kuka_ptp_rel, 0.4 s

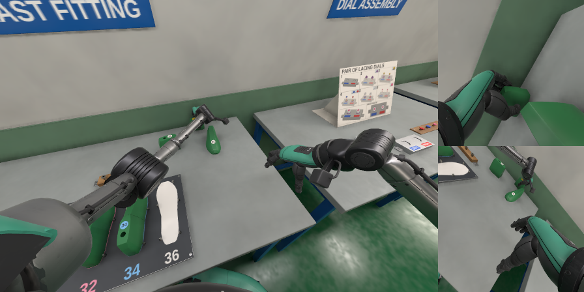R joints 30 50 -29 130 58 -77 7, 408 -121 975, 1 0 -100, 70 72 0, 96, tips 15 -9 124, 21 103 125, 4 103 125, -13 103 122, -28 102 103. L joints 59 7 -32 41 -18 -54 35, 745 258 892, 19 43 -88, -95 -15 -28, 34, tips 17 -21 124, 21 -70 125, 4 -70 125, -13 -68 122, -28 -86 109. Torso joints 296. Base. Camera 116 16 1355, 70 15 -69, 19 -98 -1

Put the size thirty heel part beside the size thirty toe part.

R: PTP_REL {A1 0.09, A2 -0.02, A3 0.03, A4 -0.02, A5 0.07, A6 -0.07, A7 -0.01}
L: PTP_REL {A1 -11.98, A2 14.15, A3 2.43, A4 33.32, A5 19.01, A6 -5.39, A7 -19.63}
L: GRIP(19.1)
L: SET_thumb({thumb_x -1.1, thumb_y -0.3, thumb_z 0.1})
L: SET_little({little_x 0.0, little_y 1.8, little_z 0.0})
